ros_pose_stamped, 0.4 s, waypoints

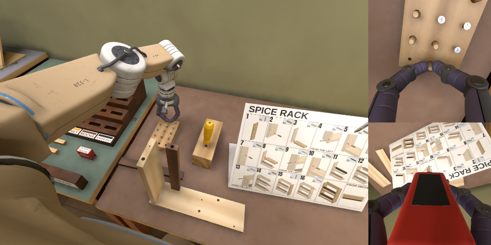R 448 -147 444, 25 1 -97, 10 99 3, 34, tips 0 -26 145, 0 25 146. L 508 371 48, 0 1 -100, -49 87 1, 3, tips 0 11 146, 0 -9 146. Base. Camera 89 42 618, 57 35 -74, 52 -86 0
right_pose: {position: {x: 0.4484, y: -0.1469, z: 0.4439}, orientation: {x: 0.052, y: 0.991, z: 0.009, w: 0.125}}
right_gripper: {position: 0.0344}
right_thumb: {thumb_x: 0.0000, thumb_y: -0.0262, thumb_z: 0.1445}
right_index: {index_x: 0.0000, index_y: 0.0248, index_z: 0.1456}
left_pose: {position: {x: 0.5076, y: 0.3714, z: 0.0482}, orientation: {x: -0.255, y: 0.967, z: 0.004, w: 0.001}}
left_gripper: {position: 0.0030}
left_thumb: {thumb_x: 0.0000, thumb_y: 0.0108, thumb_z: 0.1455}
left_index: {index_x: 0.0000, index_y: -0.0088, index_z: 0.1465}
base: {forward: 0.0000, left: 0.0000, turn_left: 0.000}

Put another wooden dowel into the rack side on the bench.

right_pose: {position: {x: 0.4479, y: -0.1468, z: 0.4449}, orientation: {x: 0.052, y: 0.991, z: 0.009, w: 0.125}}
right_gripper: {position: 0.0194}
right_thumb: {thumb_x: 0.0000, thumb_y: 0.0133, thumb_z: 0.1244}
right_index: {index_x: 0.0000, index_y: -0.0271, index_z: 0.1107}
left_pose: {position: {x: 0.5078, y: 0.3713, z: 0.0518}, orientation: {x: -0.255, y: 0.967, z: 0.003, w: 0.000}}
left_gripper: {position: 0.0000}
left_thumb: {thumb_x: 0.0000, thumb_y: 0.0049, thumb_z: 0.1426}
left_index: {index_x: 0.0000, index_y: 0.0012, index_z: 0.1426}
base: {forward: 0.0002, left: 0.0001, turn_left: 0.000}
